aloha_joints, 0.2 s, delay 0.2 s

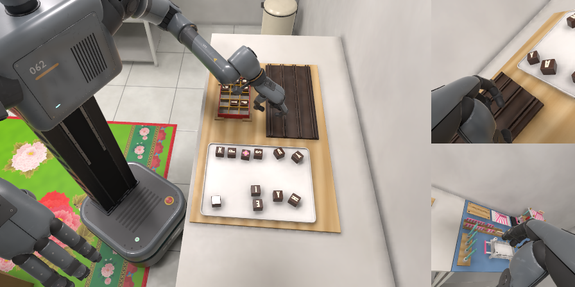R joints 28 76 17 119 -102 102 -148, 461 -257 456, 1 -1 -100, 100 0 1, 96, tips 17 -13 122, 29 106 123, 6 107 125, -18 107 121. L joints -18 49 -7 119 17 -60 45, 478 421 62, 0 1 -100, -96 -29 -1, 21, tips 17 -20 107, 26 -73 109, 6 -44 74, -13 -40 66. Torso joints 712. Camera 731 -229 890, -34 44 -83, 82 57 -3
[-0.314, 0.853, -0.117, 2.078, 0.295, -1.039, 0.782, 0.22, 0.017, -0.020, 0.107, 0.026, -0.073, 0.109, 0.006, -0.044, 0.074, -0.013, -0.040, 0.066, 0.481, 1.334, 0.301, 2.076, -1.779, 1.784, -2.589, 1.00, 0.017, -0.013, 0.122, 0.029, 0.106, 0.123, 0.006, 0.107, 0.125, -0.018, 0.107, 0.121, 0.712]

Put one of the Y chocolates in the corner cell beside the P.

[0.043, 0.867, -0.311, 1.860, 0.469, -1.003, 0.578, 0.23, 0.017, -0.020, 0.107, 0.027, -0.073, 0.109, 0.006, -0.044, 0.075, -0.013, -0.040, 0.067, 0.475, 1.332, 0.306, 2.075, -1.780, 1.785, -2.590, 1.00, 0.017, -0.013, 0.122, 0.029, 0.106, 0.124, 0.006, 0.107, 0.125, -0.018, 0.107, 0.121, 0.712]
